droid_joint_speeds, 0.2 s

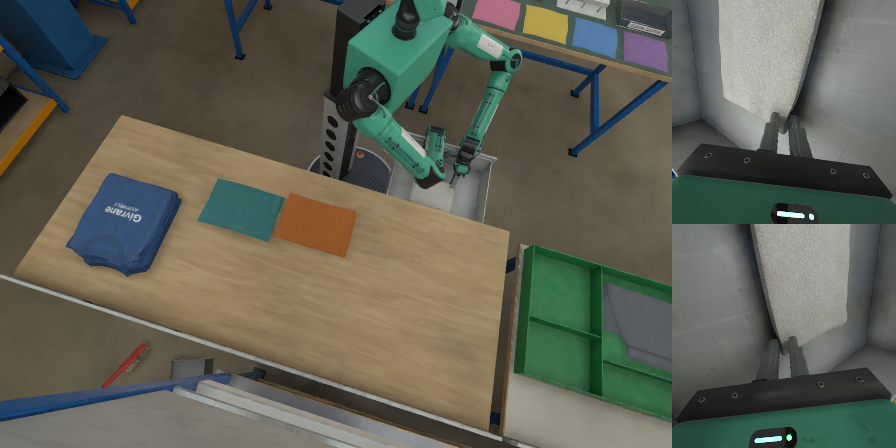R joints 53 -13 -123 78 54 -98 88, 320 69 671, 22 -51 -84, 32 -77 55, 14. L joints 57 42 -113 97 41 -20 -74, 478 130 671, 23 -50 -84, -32 77 -55, 14. Torso joints 695. Base. Camera 455 -930 2123, -18 33 -93, 78 63 8

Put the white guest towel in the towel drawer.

[0.02, 0.02, 0.01, 0.06, -0.02, 0.00, 0.03, 0.78, 0.02, 0.00, -0.01, 0.01, 0.03, 0.00, -0.01, 0.78, 0.000, 0.000, 0.000, 0.00]
